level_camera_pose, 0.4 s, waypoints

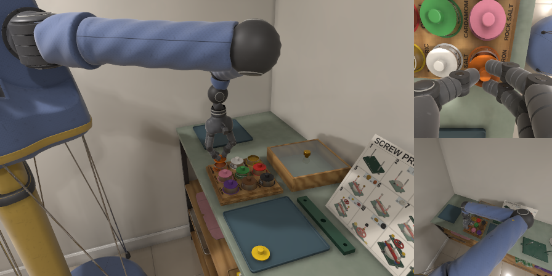R 17 648 1057, 0 100 0, -97 0 -23, 5, tips 0 -16 176, 15 12 178, -15 10 178. Camera 749, -3 47 88, 100 6 0
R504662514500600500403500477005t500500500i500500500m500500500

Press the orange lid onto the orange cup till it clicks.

R504668514500600500403500477000t500504499i500495498m500497499
